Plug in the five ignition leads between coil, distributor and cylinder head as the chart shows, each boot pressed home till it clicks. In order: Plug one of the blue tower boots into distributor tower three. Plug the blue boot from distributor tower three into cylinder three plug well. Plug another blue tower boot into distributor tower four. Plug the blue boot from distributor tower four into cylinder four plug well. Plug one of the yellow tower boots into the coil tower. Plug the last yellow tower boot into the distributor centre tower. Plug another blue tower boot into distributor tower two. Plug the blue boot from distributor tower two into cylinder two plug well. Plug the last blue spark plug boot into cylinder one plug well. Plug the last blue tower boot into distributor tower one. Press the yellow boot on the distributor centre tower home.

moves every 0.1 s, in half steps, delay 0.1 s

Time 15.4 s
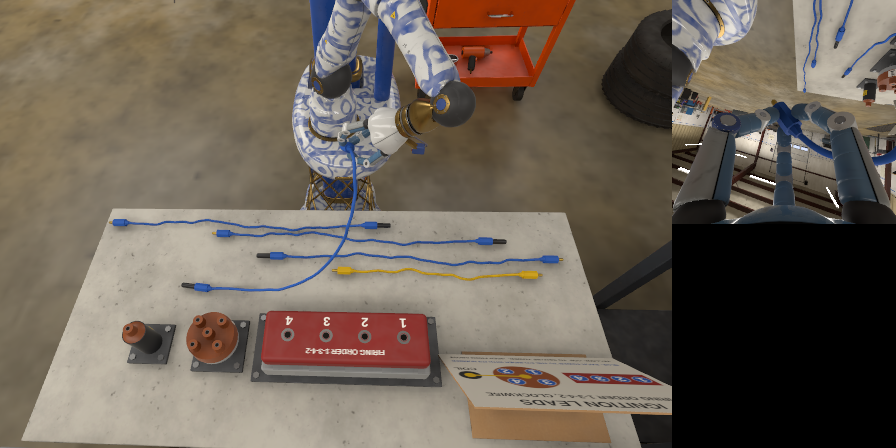C558 R500659396427563525456483412018t500485645i518508646m486508645e514599452

R417538435498462529500t501506498
R413546427495462524500t501506498
R411550423493464520500t501506498m518495491
R413552419489468514500t501506498
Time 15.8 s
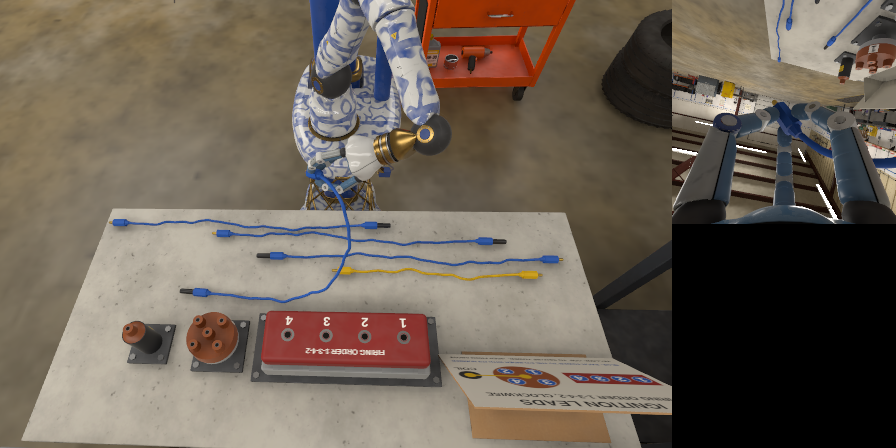C558 R482667381412547504483476404018t500485646i518508646m486509645e515600448

R414554418488470509500t501506497
R415552413486474499500t501506497i476493487
R416548412484478491500t501506497
R417540410480482480500t501505498
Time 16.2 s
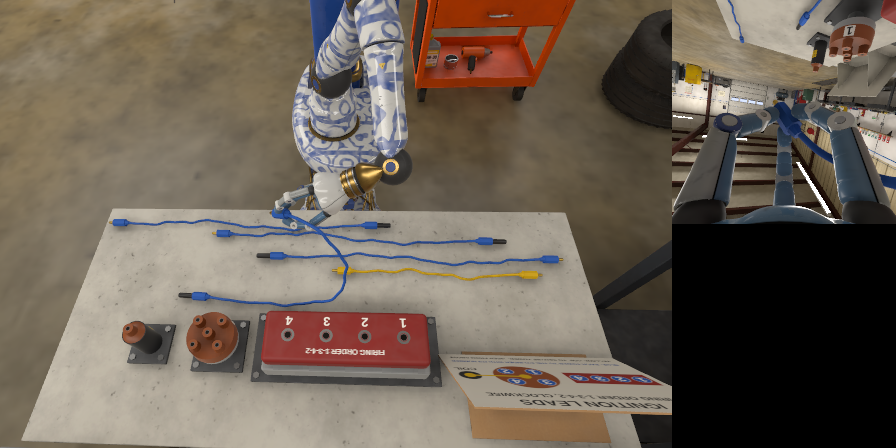C558 R464677363411543484502468405018t500485646i518508646m486508645e514605439

R420534410477484470500t501505497
R428526413478488463500t501505497i476493486
R436522419480492457500t501506497
R444516425479496454500t501505498
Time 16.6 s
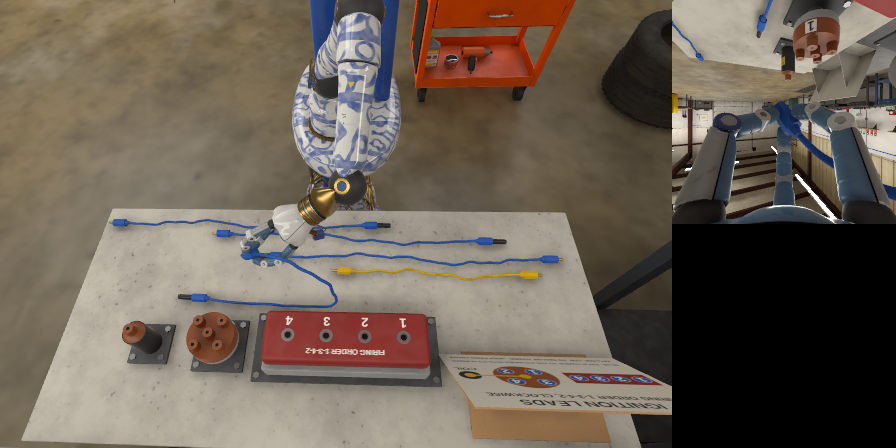C558 R448685344423557470501454411018t500485645i517508646m486508645e505607431

R449514431481496456500t501505498
R452516434482496454500t501506498
R452520434482498454500t501506498
R451530433482498454500t501506498m519496491
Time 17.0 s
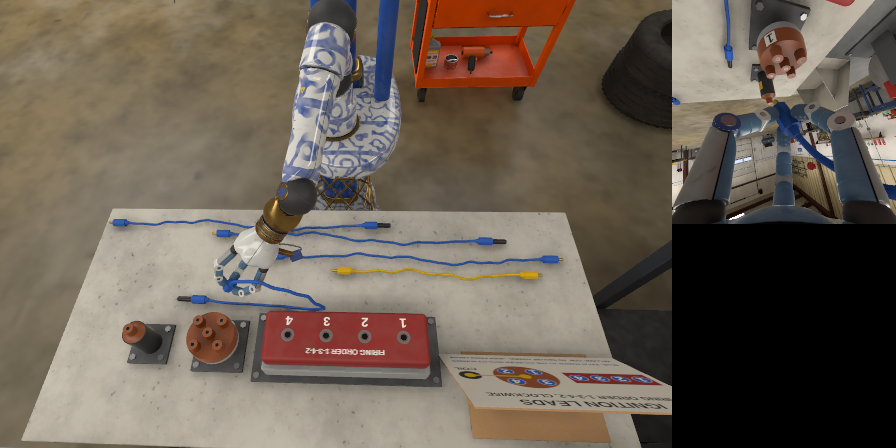C558 R438689330445574462485446417018t500485646i517508645m486508645e489611425

R452540431484498455500t501505497
R457550437484498458500t501505497
R464556448485498464500t500512494i481490491m517491491
R475550466486498472500
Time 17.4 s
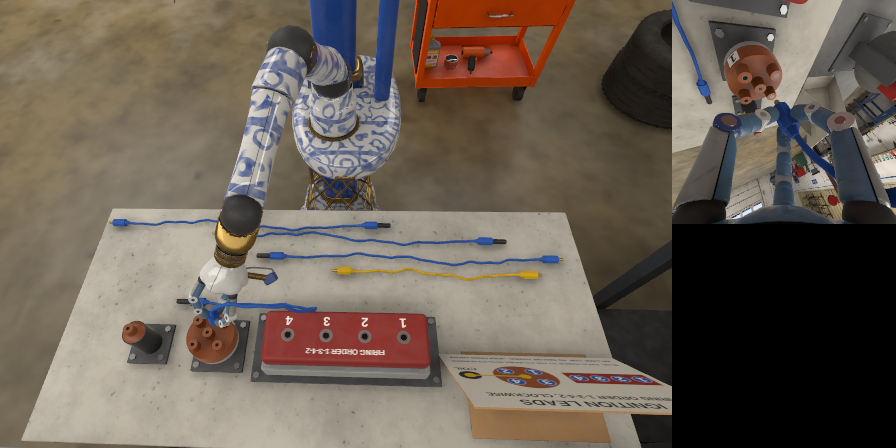C558 R430699316469583454469445423017t500485645i517508645m486508645e470621418

R485542484490500480500t500512494i481491490m517491491
R493526492494500488500i480491489
R497516498496498492500
hold
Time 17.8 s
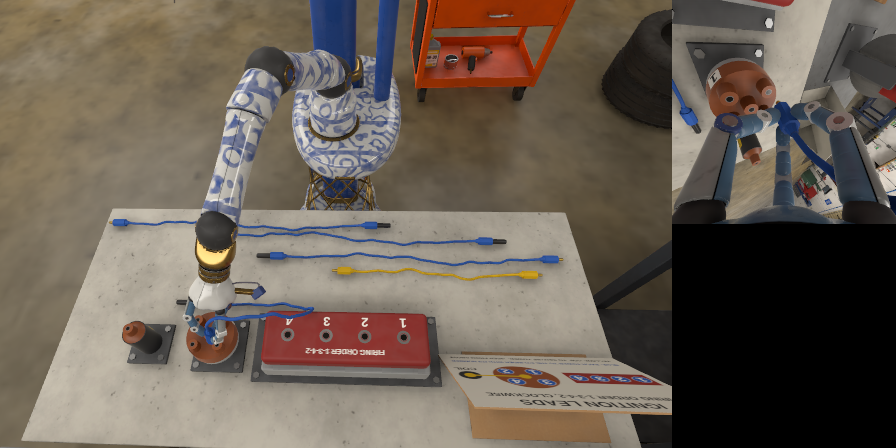C558 R428707312479583449462445426016t500487645i517508646m486507645e464626417

hold
hold
R500502497508500496500
R497504498515500494500
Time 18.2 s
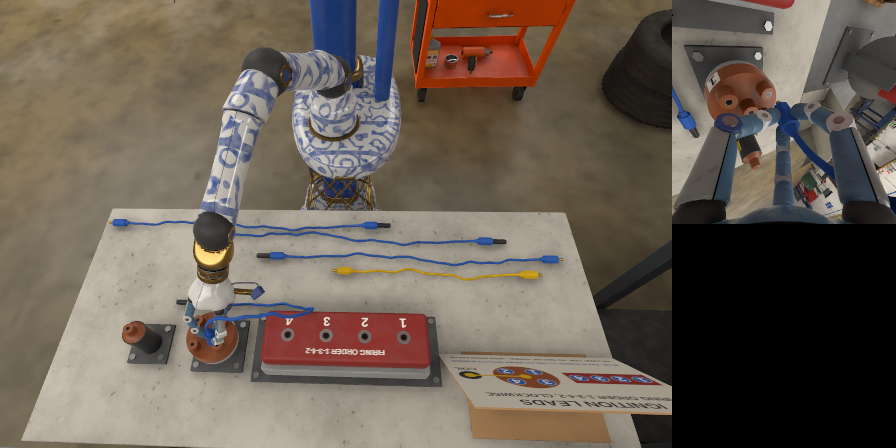C558 R427707313480584449462445425016t500487645i517508646m486507645e463627417

R495506494519500492500
R495506494519500492500
R498508493519500492500
R499508494518500493500
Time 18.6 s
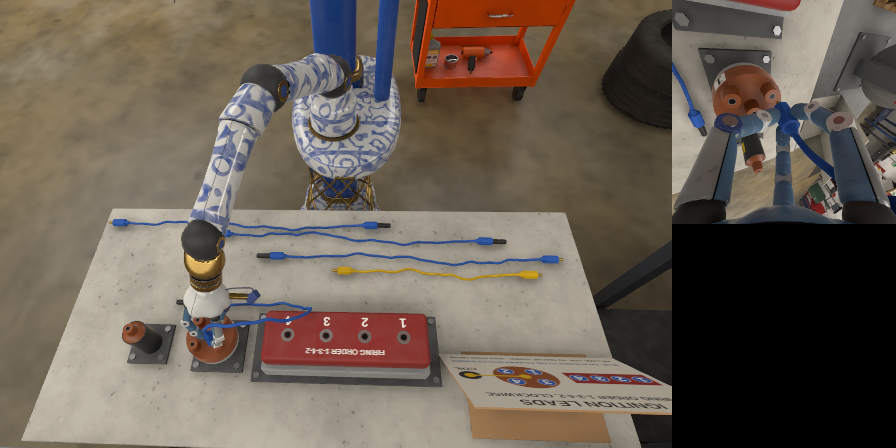C558 R426709312486591461459458419016t500487645i517508646m486507645e461636411

R500504497511500496500
hold
hold
hold
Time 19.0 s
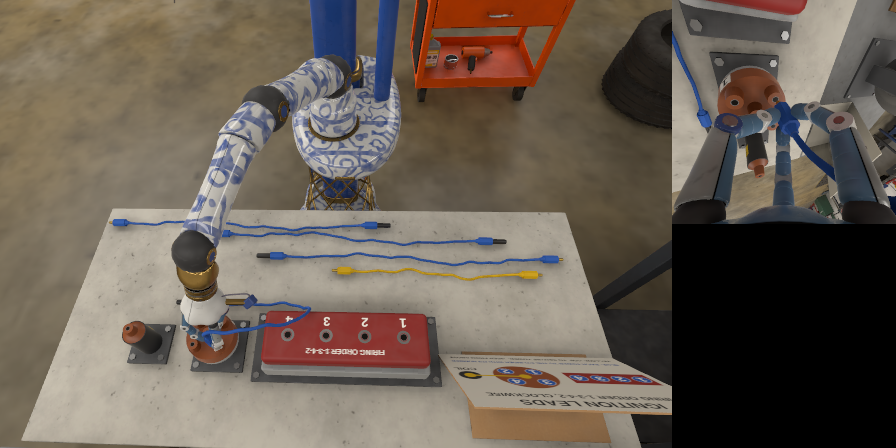C558 R427710312488594467458465416016t500487645i517508646m486507645e460641409

R499502502501500498500
R498504503
R499508502
R500510500
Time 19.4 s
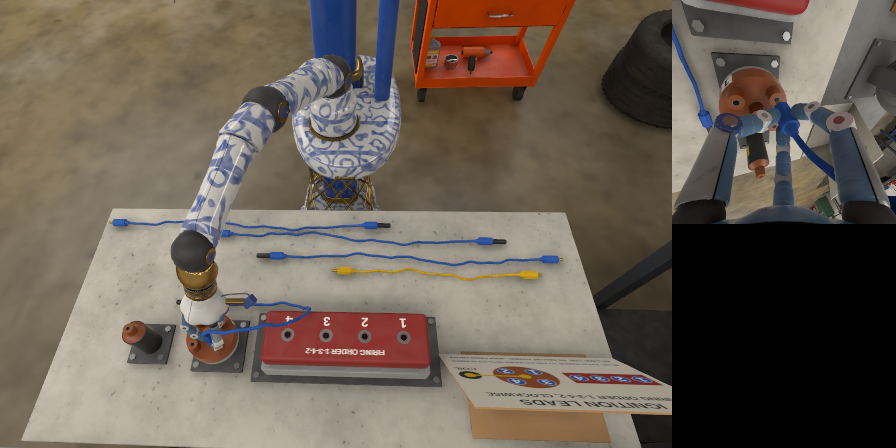C558 R426711312489594467458466416016t500487645i517508646m486507645e460641409

R500514500
R500514500
hold
R502504501
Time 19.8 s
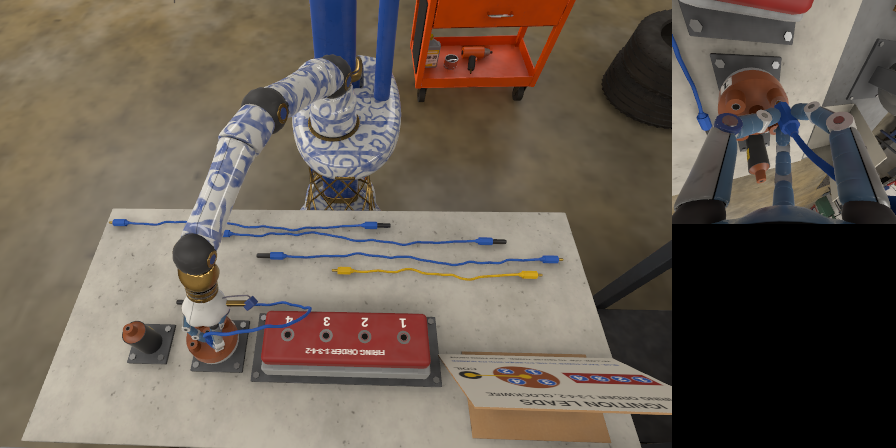C558 R426713312489594467458466416016t500487645i517508646m486507645e460642409

hold
hold
R500508500t500514493i476488486m520490488
R500514500t500522487i467483476m530484478
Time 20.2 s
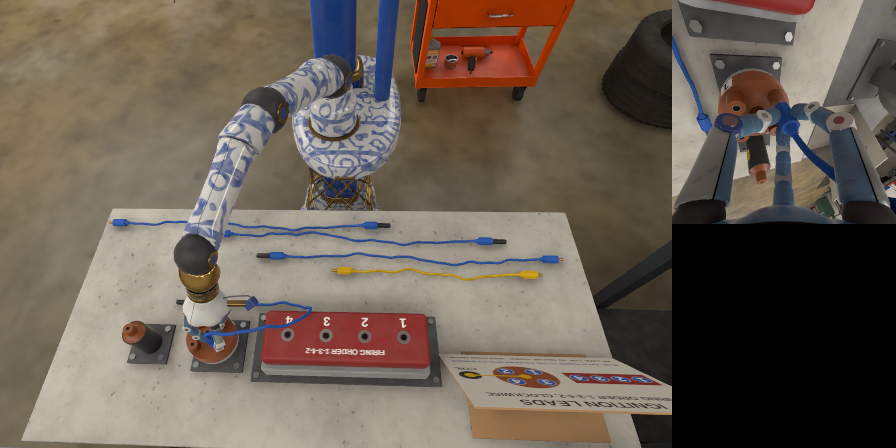C558 R426713312488594467458465416016t500487645i517508646m486507645e460642409

R500520500t500522486i466482474m531484476
R500524500t500522486i465482474m531483476
R500526500
R500530500
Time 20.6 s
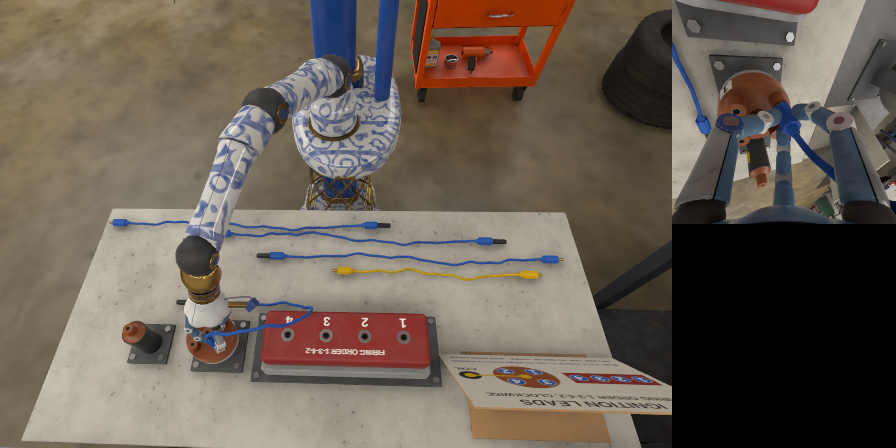C558 R427715312488594467458465417014t500489644i517509646m487507645e460642409

R500528500
R500520500
R500512500
R500502500
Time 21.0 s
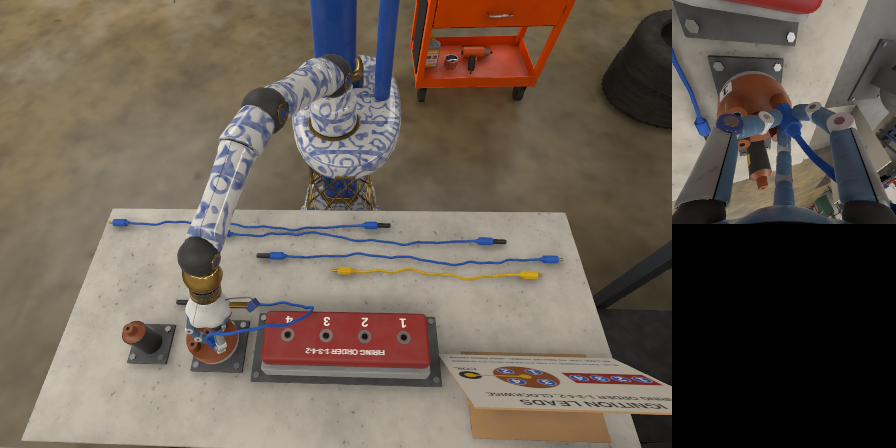C558 R426717312488593466458465417014t500490643i517509646m487508645e460642409

R500498500
R500496500
R500496500
hold
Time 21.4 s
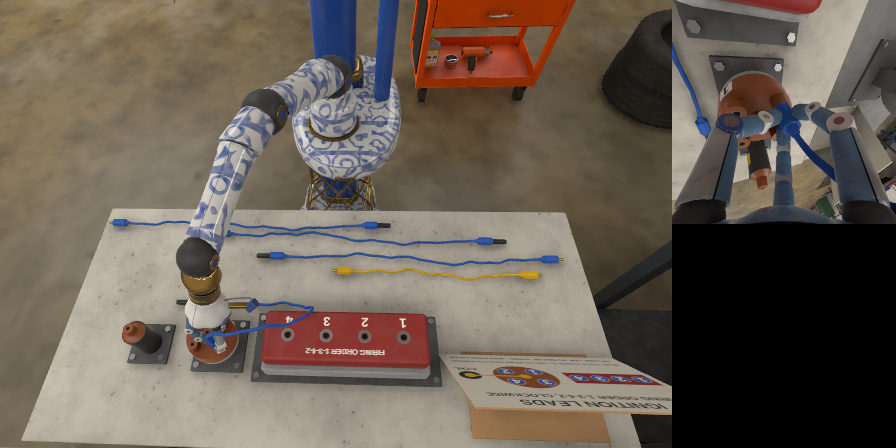C558 R426716312489594467458466416014t500489644i517509646m487507645e460643408

hold
Rt500517489i469483478m527485480
R500498500t500500497i486493491m510495493
Rt500480502i508506499m488508501
R500496503t500476503i516511500m480513502
R501490506t500476503i518513501m478515502
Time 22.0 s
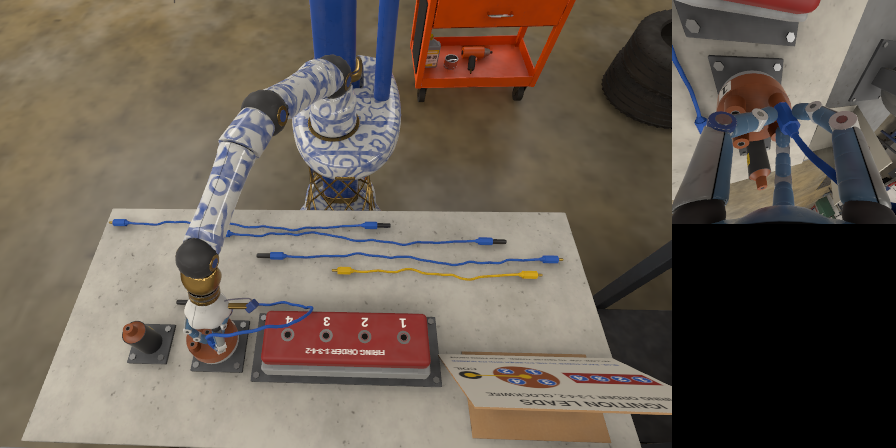C558 R426716312489594467458466416037t500472646i523513645m478512645e460643408

R502482511t500488501i516511501m487508501
R503472522502498501500t500496500i511507500m496503500
R504462531503494502500
R505464534510484507500i503502500
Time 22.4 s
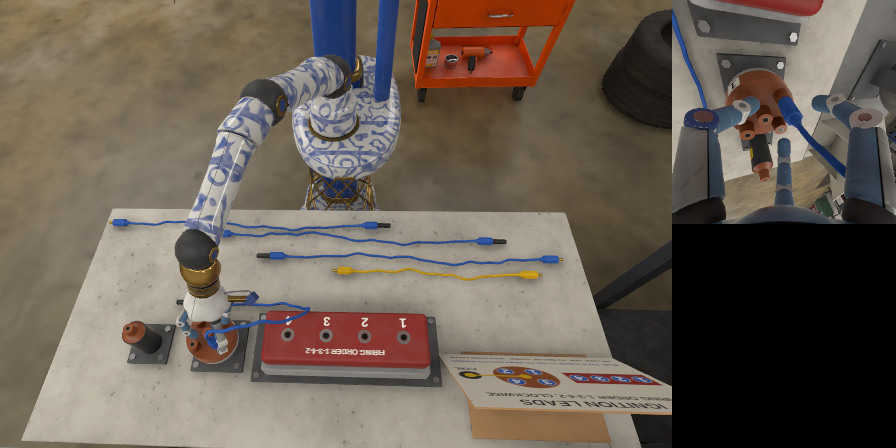C558 R427711316488594468459466415067t500461647i539523646m466520646e460636412

R503472532516474509500i500501500
R503476532519468512500i497499500
R501478536519468514500i495497500m500499500
R501480536519468514500i495496500
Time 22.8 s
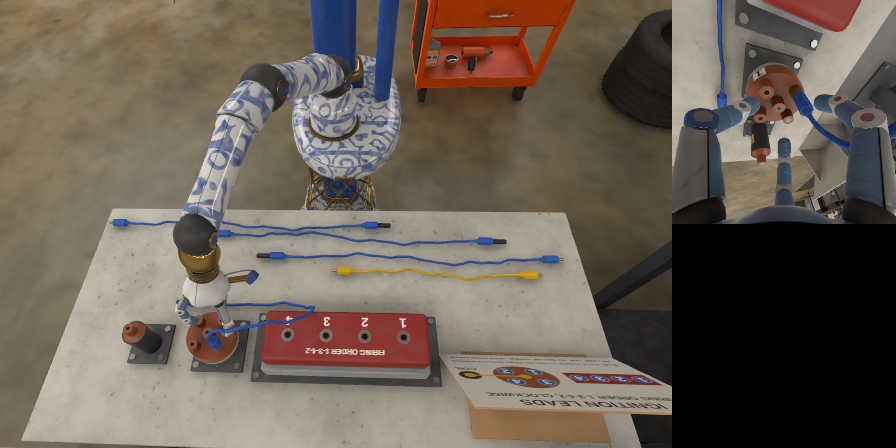C558 R427705323486596476481474405066t500461647i538523646m466520646e461631415

R501484536519468514500i496497500
R499486537519470514500
R501488538518470513500
R500492540518470513500
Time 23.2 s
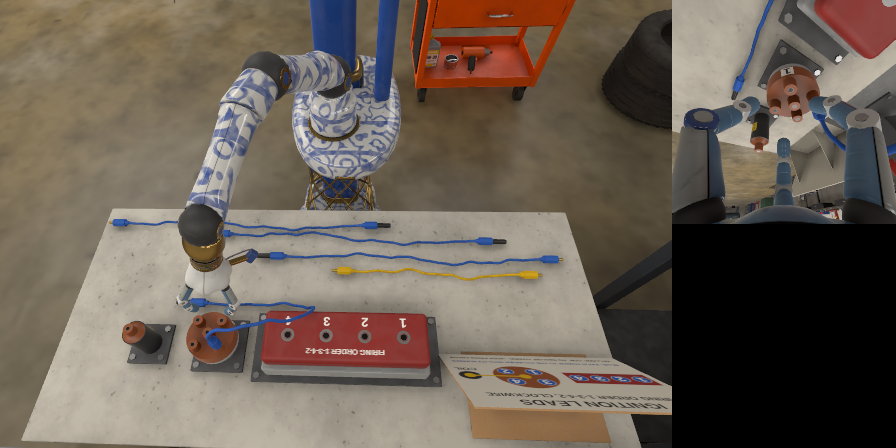C558 R427702331480597485506486401063t500461647i534520646m466519646e463626418

R497496540519468514500
R495500539519468514500
R495504539519470514500
R495508539519470514500
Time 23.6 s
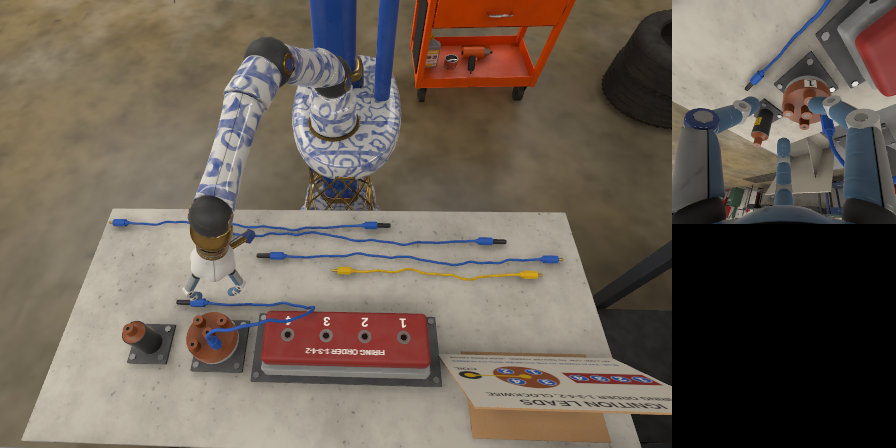C558 R426702340472596492530501404063t500461647i534520646m466519646e465621421

R494512538519470514500
R493518535519470512500e499490512
R491522531518470513500
R490526530519468514500
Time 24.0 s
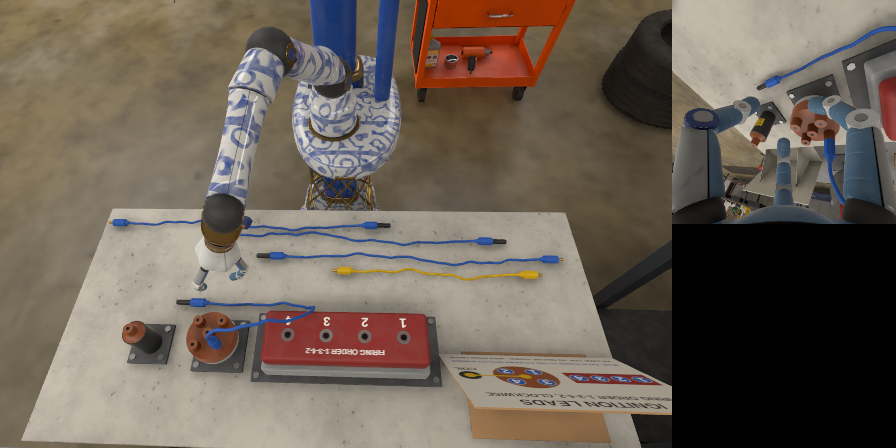C558 R424706348464593498550517415063t500461647i534520646m466519646e466618423

R492528527519468514500
R490532523518470513500
R488534519518470513500
R488536516518468513500
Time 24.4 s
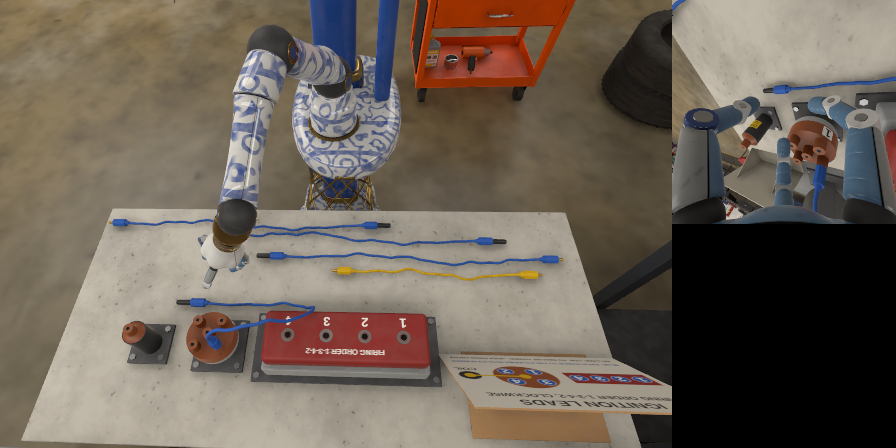C558 R422712353455589501565533432063t500461647i534520646m466519646e467618423

R489536512518468513500
R487538508518470516500
R488538503518470516500
R487538500518470513500
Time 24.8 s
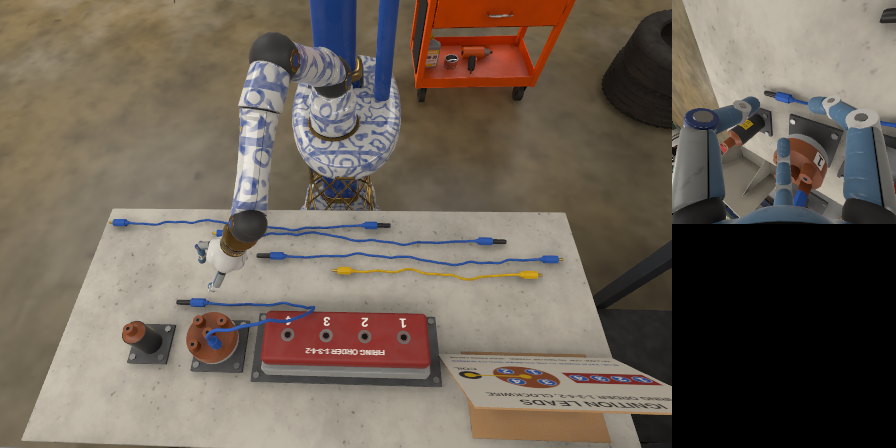C558 R419720354446584501574549454063t500461647i534520646m466519646e468621419

R487538498518468513500
R485538496516468515500
R486536492516468515500
R486536489518468513500
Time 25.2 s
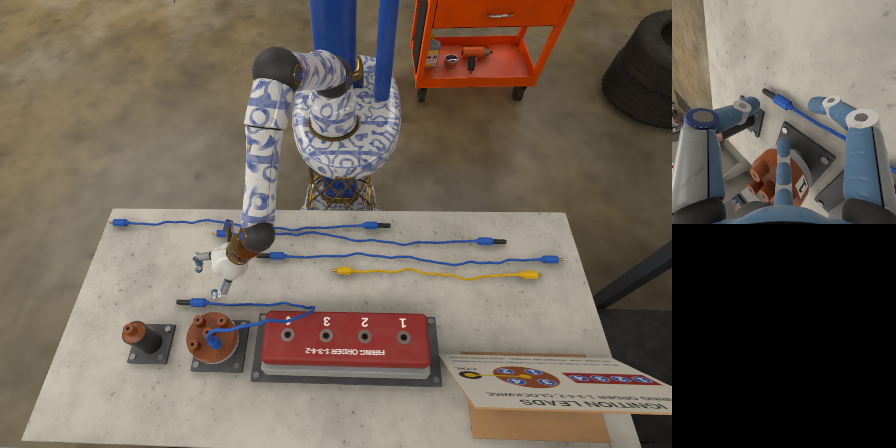C558 R416728353438578498577561479063t500461647i534520646m466519646e469626415

R486534485518470513500
R486530485515472514500
R489526484513474512500
R489522484510478510500
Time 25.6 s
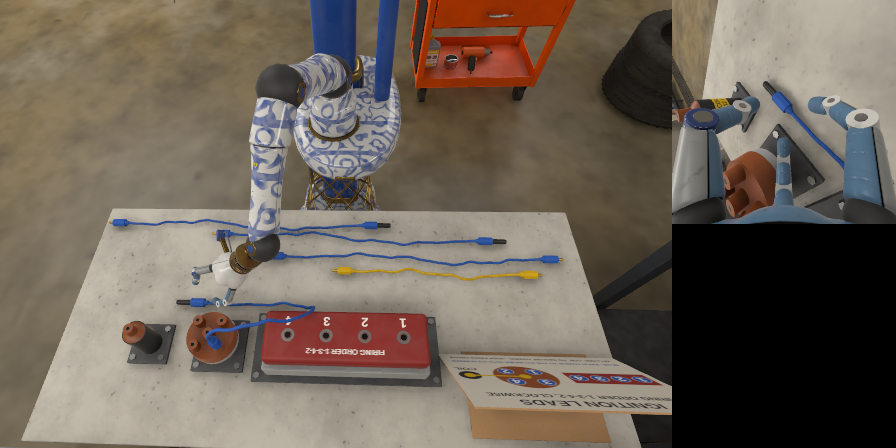C558 R413734350432573494573568500063t500461647i534520646m466519646e470630411

R490518483507484508500
R496512489
hold
hold
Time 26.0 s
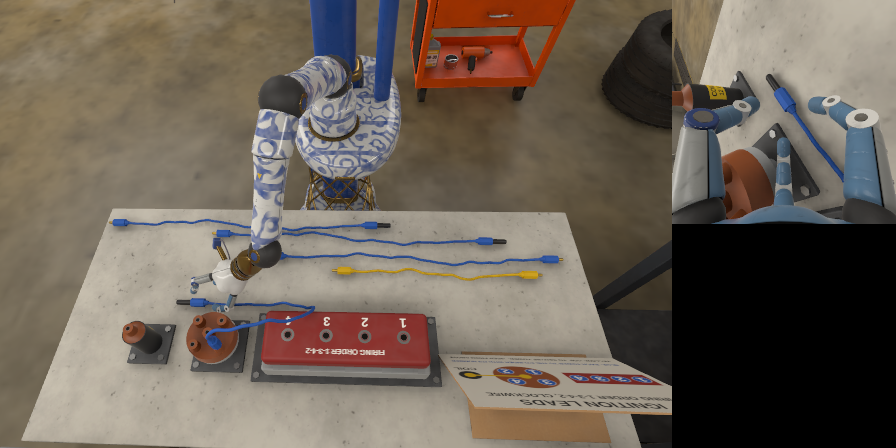C558 R411738347430571491570571510063t500461647i534520646m466519646e471635408

R500498500
R498500499t500503500i498499500m502499500
R490510497t500505500i496498500m504498500
R478522496t500505500i496497500m504498500
R472530494t500505500i496497500m504498500
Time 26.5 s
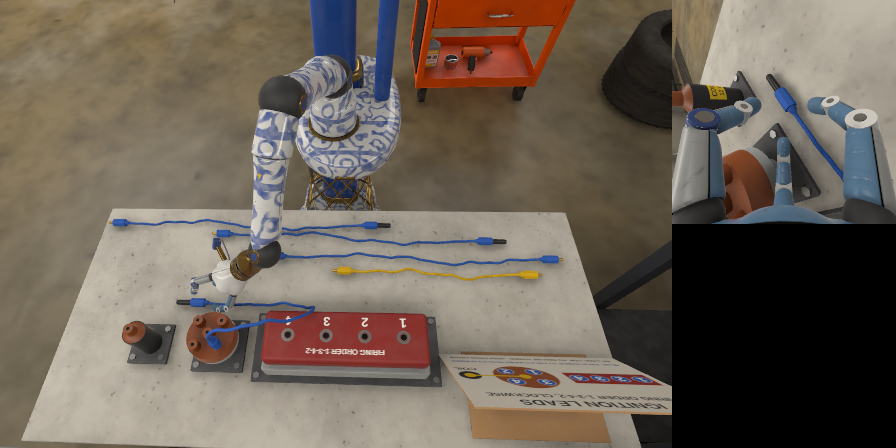C558 R410739347430571491570571510057t500464647i532519646m468518646e469637407

R469532494500502500500t500505500i496498500m504498500
R472528494t500505500i496498500m504498500
R474526495t500505500i496498500m504498500
R480518497t500505500i496498500m504498500
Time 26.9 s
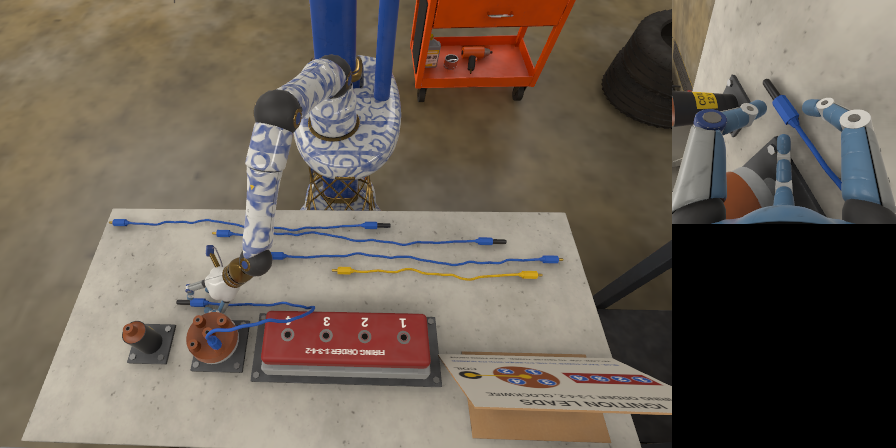C558 R404745346430571492570571509047t500470646i528516646m472516646e467642406

R488514499t500505500i496498500m504498500
R496508499t500505500i496498500m504498500
R497508500t500505500i496498500m504498500
R498510499t500505500i496499500m504499500
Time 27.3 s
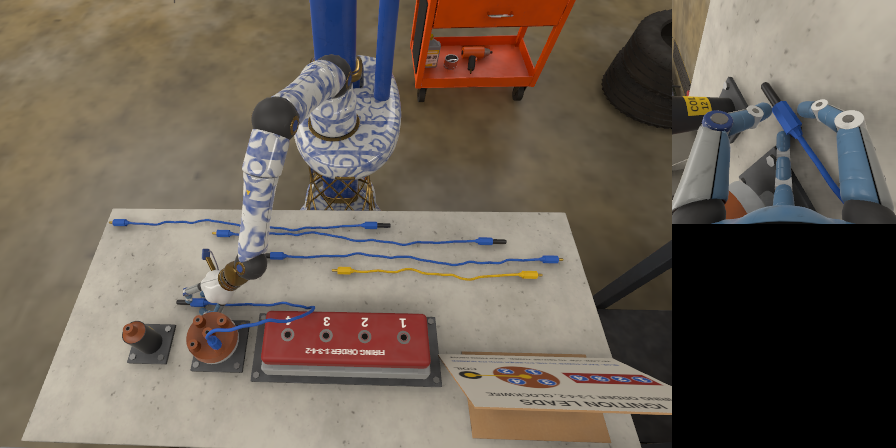C558 R402748346430571491570571509035t500476646i523512646m477512646e465645405

R500510500t500505500i497499501m503500501
Rt500505500i497500501m503500501
Rt500499500i497500501m503501501
Ri496500501m504500501
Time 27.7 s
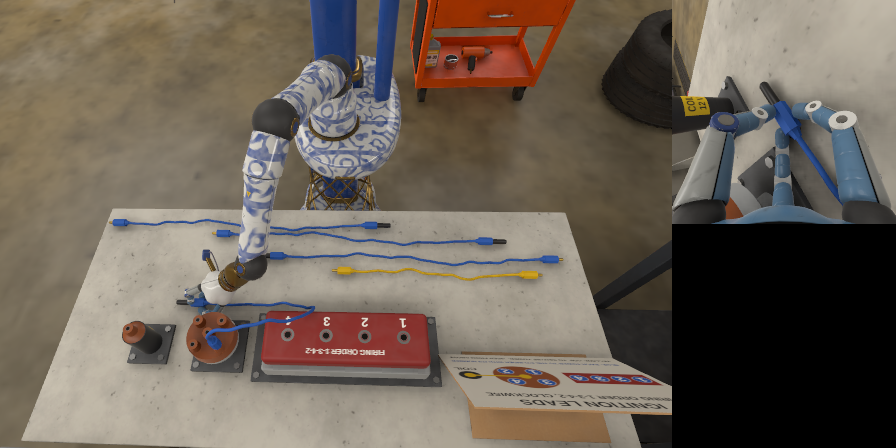C558 R401748345429570491570571509024t500481647i518508646m481508646e465646405

Rt500502499i499502500m501502500
R499506502t500507498i496501499m504501499
R499504502t500511496i492499496m508499496e490502503
R499496502i491498496
R500486500m508497497
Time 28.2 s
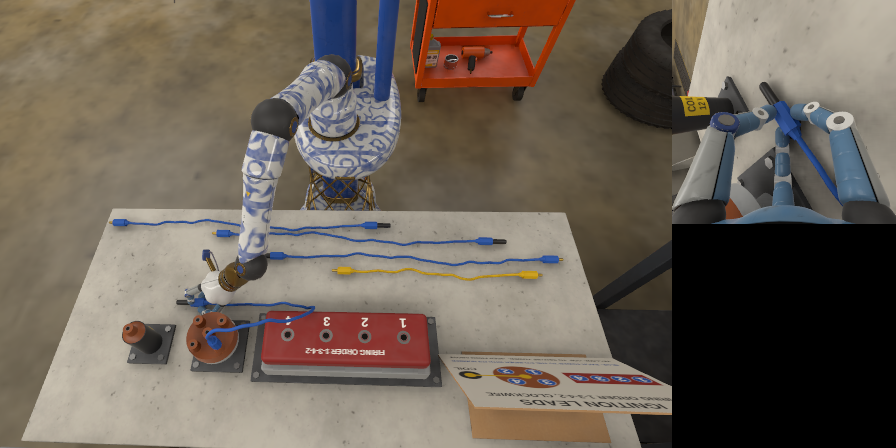C558 R401748345429570491570571509020t500483646i517508646m483508646e464646405

R502472501t500507497i491496496m508496496
R502462501t500503499i491495496m509495496
R500460500
R500464500
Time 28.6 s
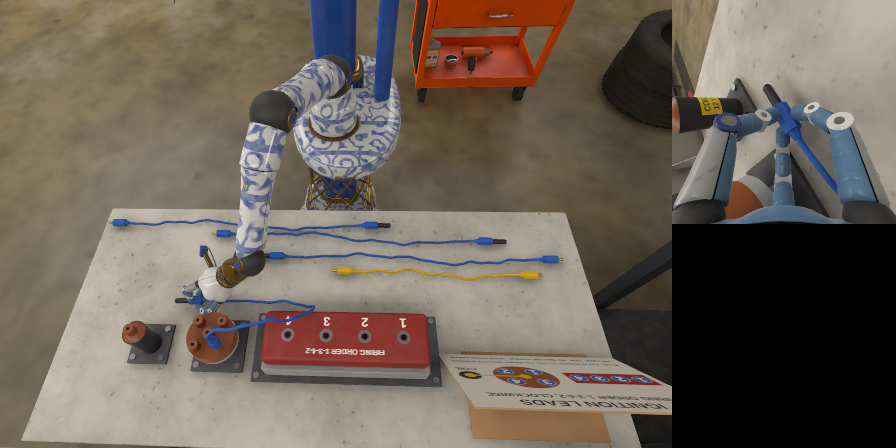C558 R401741346430570491570571509018t500485645i517508646m483508646e464641407

R500478500i490496495m509497496
hold
hold
hold
R500482500496506495500t500504498i488496494m512496494
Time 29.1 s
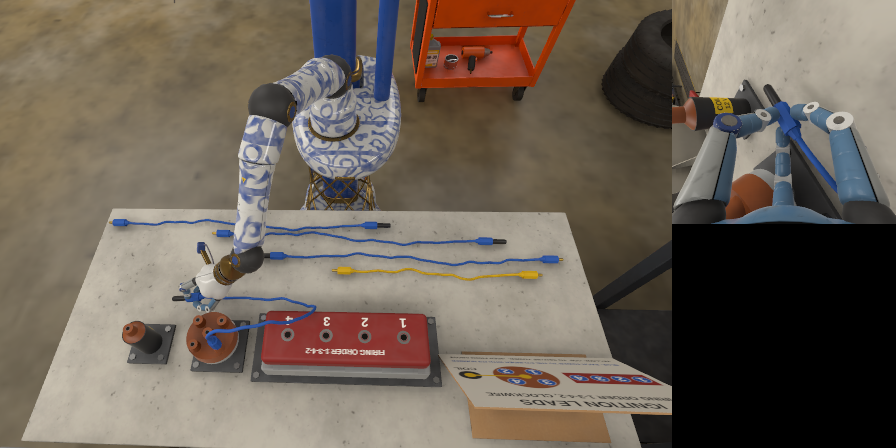C558 R401739346430571491570571509018t500485645i516507646m483508645e464639408

R502464501491512488500t500509496i482493490m517492491
R506448502486516485500t500510495i481492489m518492490
R513440502483520480500i481492489m518492490
R520434503481522478500
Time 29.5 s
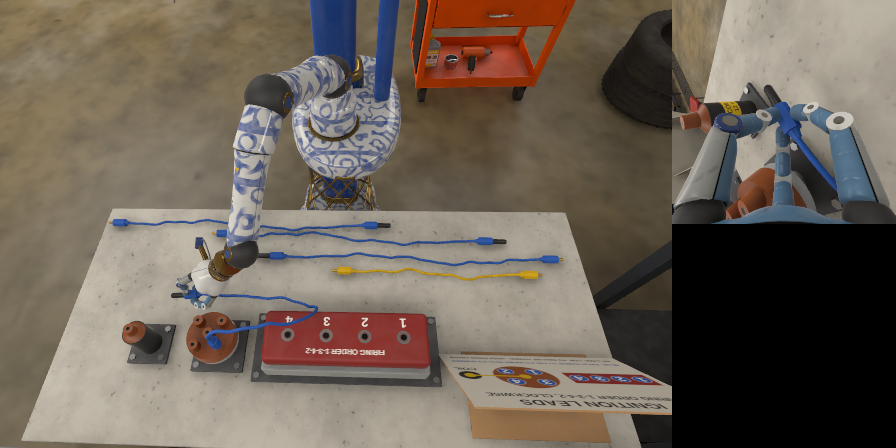C558 R402731346435576492576565497016t500487645i516507645m484507645e462632413

R525436504481524478500t500508496i480492489m518492490
R534440505482524477500
R539444505481524476500
R545448507480524477500
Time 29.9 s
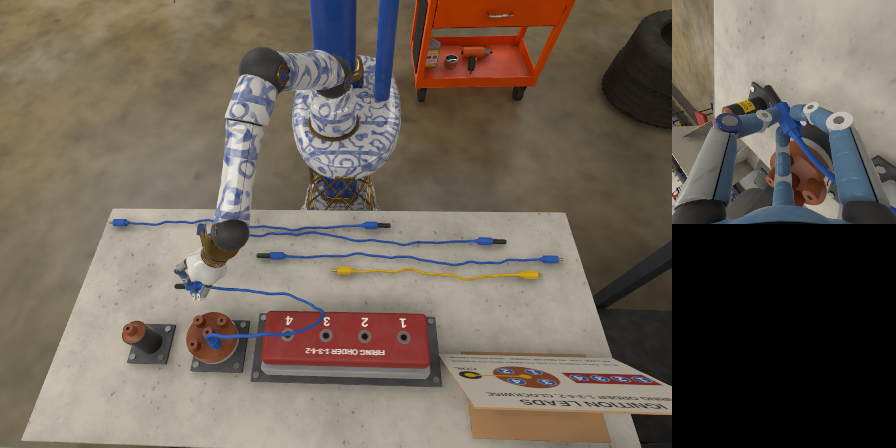C558 R408719346445583491582552478016t500487645i516507645m484507645e462625419

R551454506481524478500
R555458504482522477500i480493489m519493490
R558464503481522476500
R558468503481524476500
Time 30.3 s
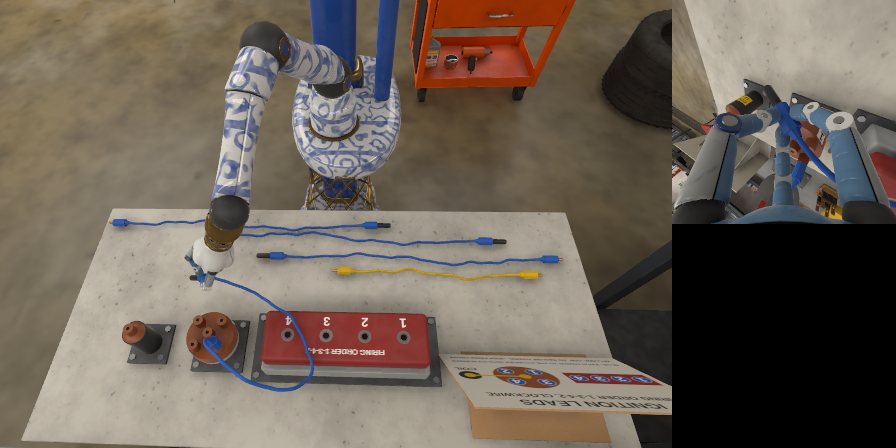C558 R420709347458590486584532456016t500487645i516507645m484508645e464615428

R560470503482524477500
R562474501482524477500
R564476498481522478500
R564480498480522477500t500507497i479494488m519493489
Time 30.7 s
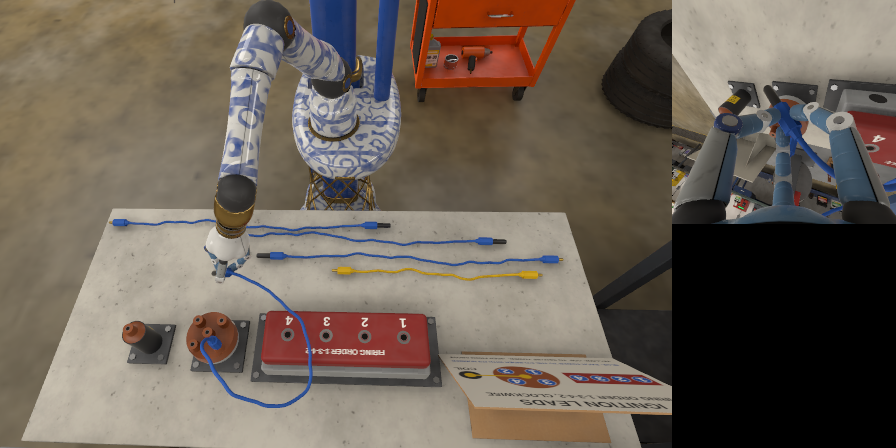C558 R432703348469593480579514440016t500487645i516507645m484508645e466610433

R565482497481524476500
R565484494481524476500
R564486491482522477500
R563488490481522478500
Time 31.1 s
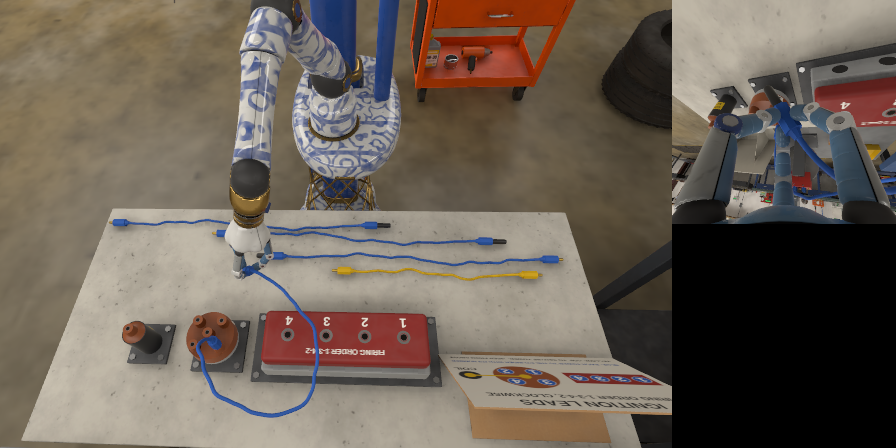C558 R447699346481593470566489426016t500487645i516507645m484508645e471605439

R564490488481522478500
R565492484480522477500
R564494481480522477500
R561496479481522476500
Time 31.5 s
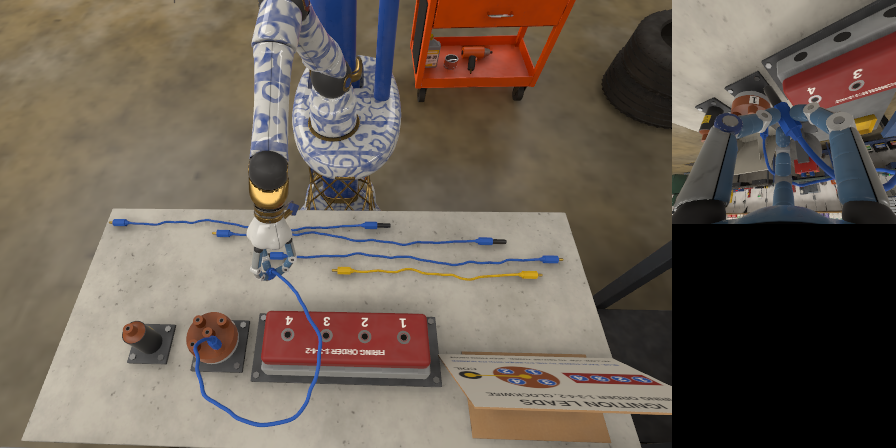C558 R461697343490590459550469419016t500487645i516507645m484508645e475603441

R561498476481524476500i478494488m520494489
R559500469481522478500
R558502463480522480500t500506497i479495488
R558506453483518482500i479495489
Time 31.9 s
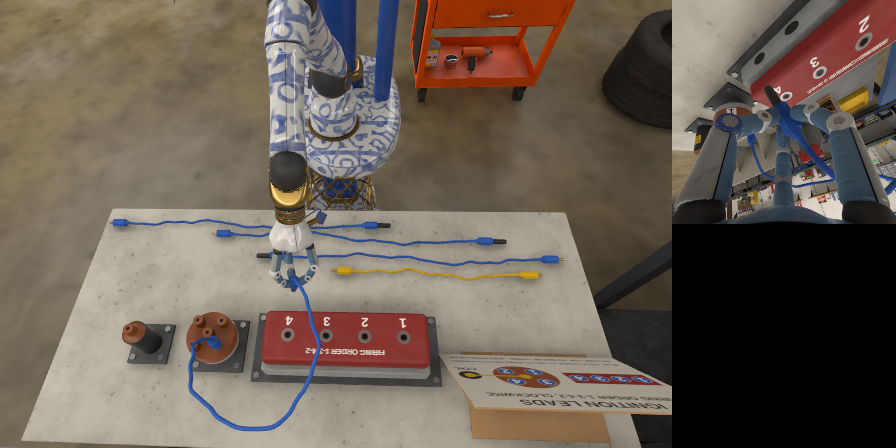C558 R474697336496585448530451418016t500487645i516508645m484508645e479603439

R558508443488512486500t500506498
R548514436495506494500
R534520435m521494489
R521522448i478495488
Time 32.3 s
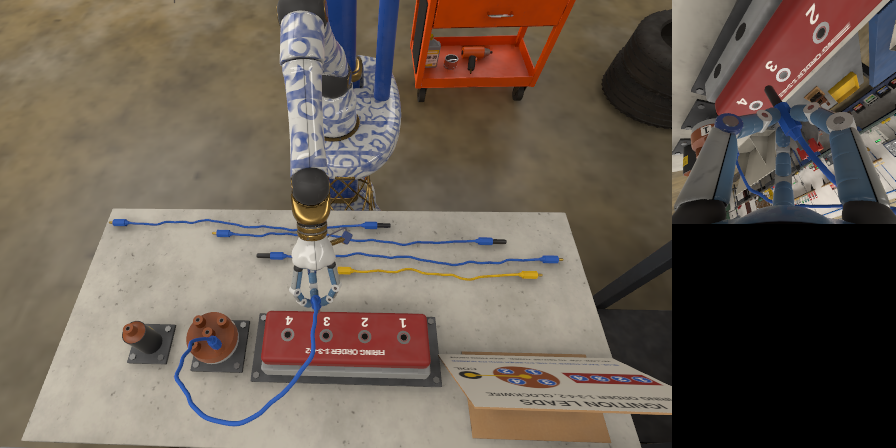C558 R486699324498582443519444419016t500487645i516508645m484508645e484608429

R509522464
R500516483497500500500m520494489
R499510494
hold
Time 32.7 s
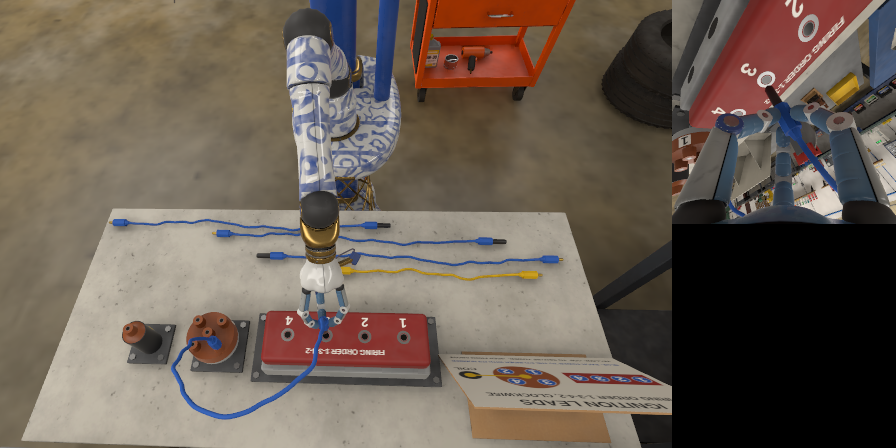C558 R488704317498582442519444420016t500487645i516508645m484508645e485612424

hold
Rt500505498
hold
hold
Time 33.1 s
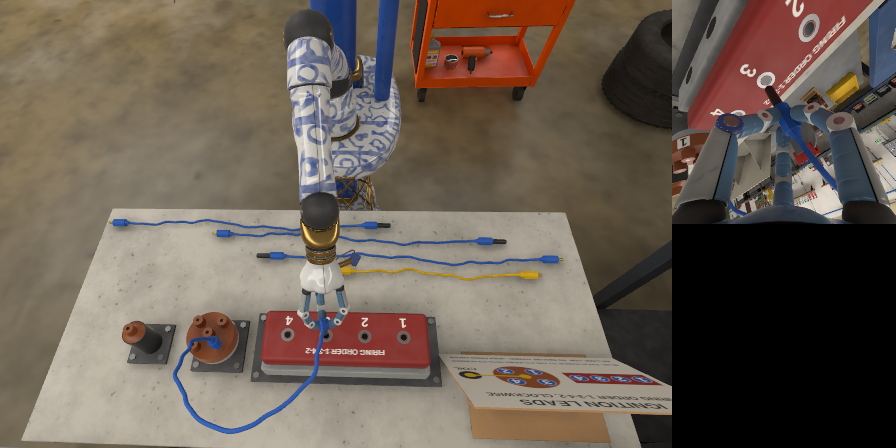C558 R488704317498581442519443420016t500487645i516508645m484508645e485612424

Rm521495489
hold
R497498500
hold
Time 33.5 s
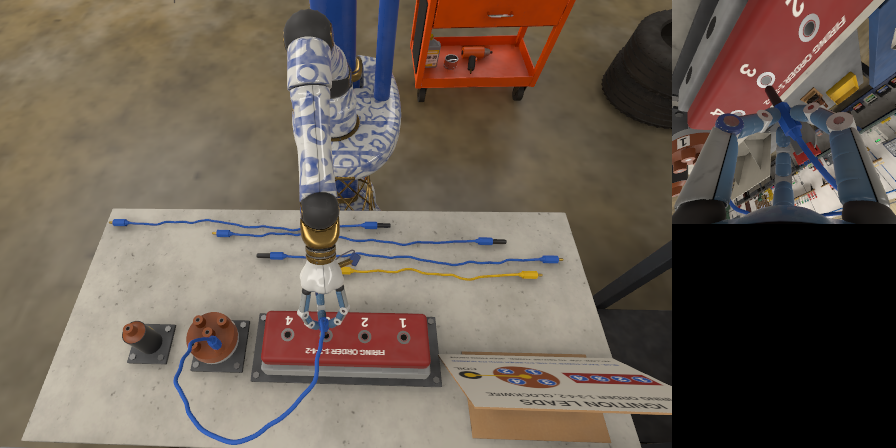C558 R488704317498581442519443420016t500487645i516508645m484508645e485612424

hold
hold
R500504500498500499500
R500508500
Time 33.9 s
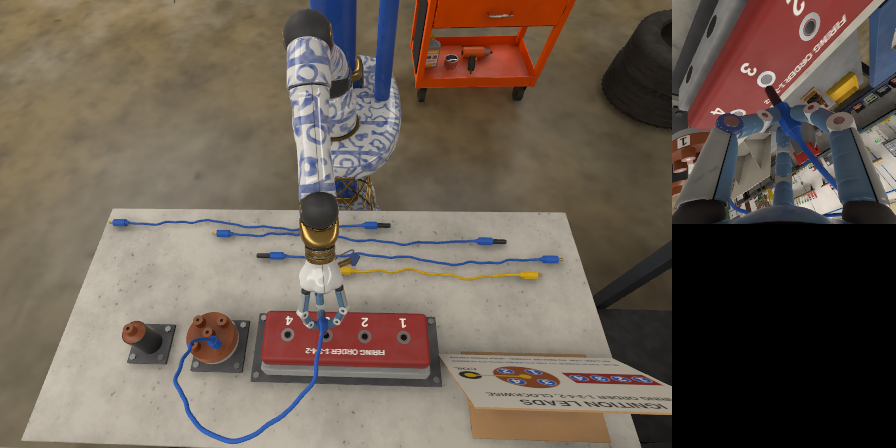C558 R487704317498581442519443420016t500487645i516508645m484508645e485612424

R501512498500500497500
R501514498498500496500
R500514500i477496488
R500514500t500504498
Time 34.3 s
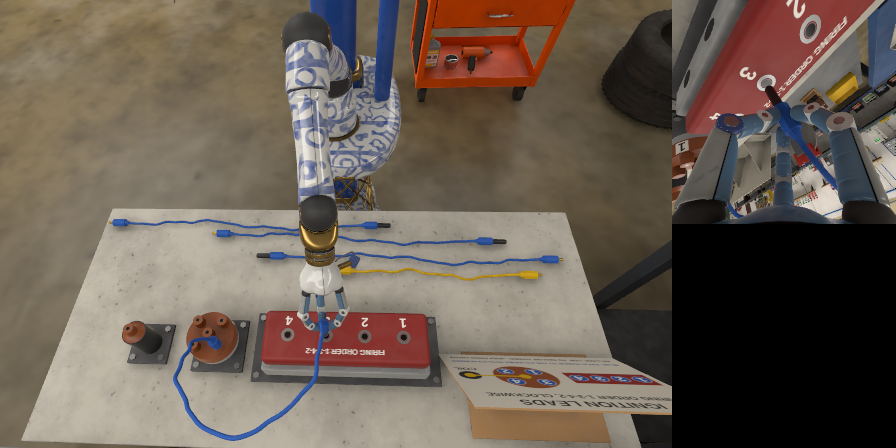C558 R488706317500581441518442421016t500487645i516508645m484508645e484613423

R500516500
R500518500
R499520502
R499520502
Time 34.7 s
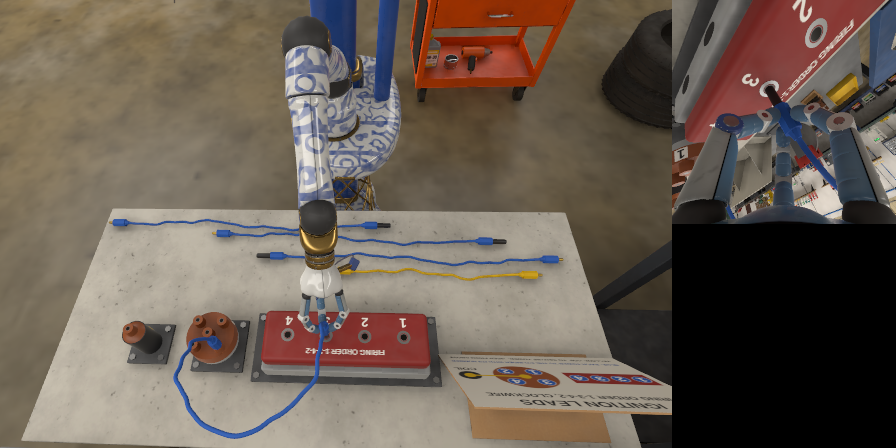C558 R488710317500581441518442421016t500487645i516508645m484508645e484614422

R500512500
hold
hold
R498508499t500507497i473491483m526492484
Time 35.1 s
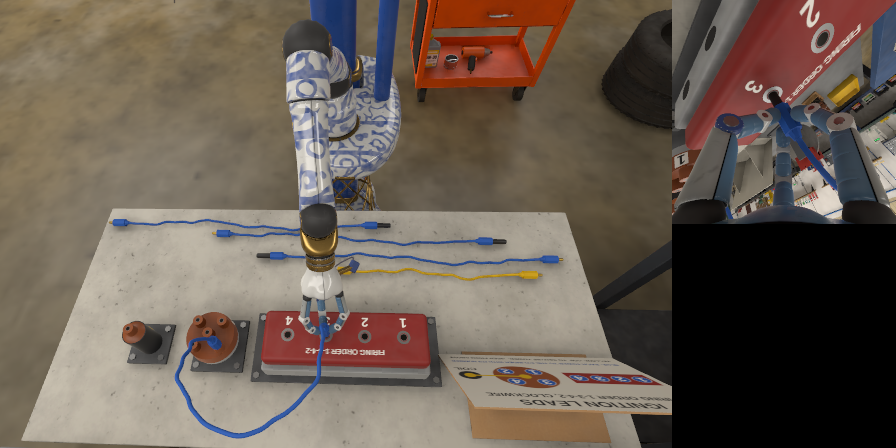C558 R488712317500580441518442421016t500487645i515509645m484508645e484615421

R498516499t500515492i465486472m535487474
R500524500t500516491i464485470m536486472
R500526500
R500528500t500514492i465486473
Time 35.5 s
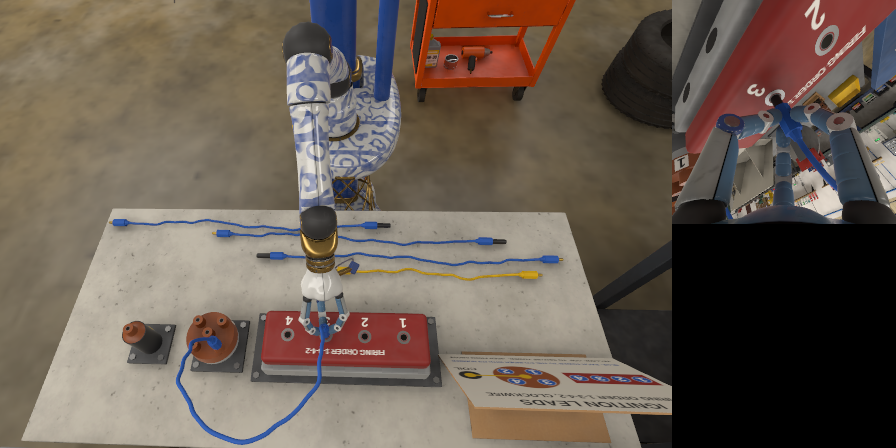C558 R488714317500580440518441421015t500489644i515508645m484508645e485616420

R498534499t500513493m535487474
R498538499
R498534499t500512494
R498528499
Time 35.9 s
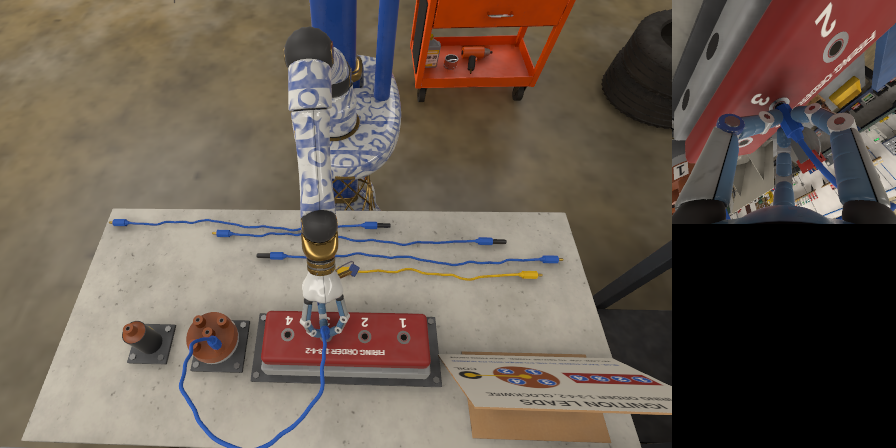C558 R488718317500580440518441421014t500490644i515509645m485509645e485618418

R498518499t500519487i470482477m530483477
R498510499
R500500497
R498494496
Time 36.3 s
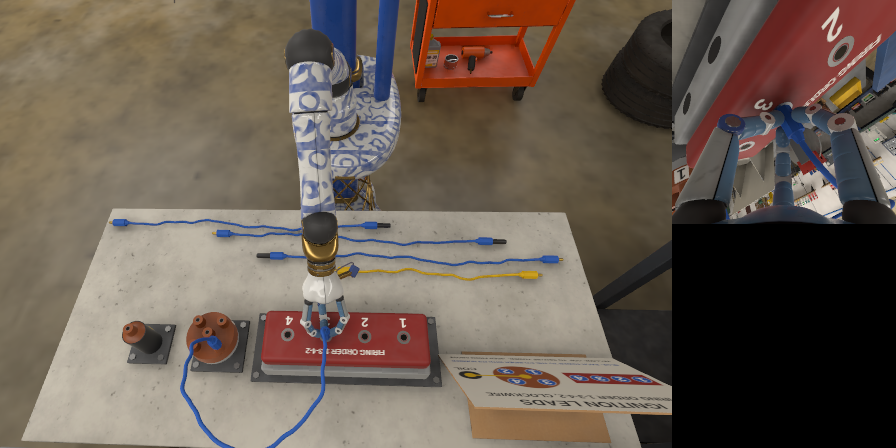C558 R488719317500580440518441421013t500492642i515510645m484507644e485618418

R497492498m531486477
hold
R498494499i469483477m531488478
hold
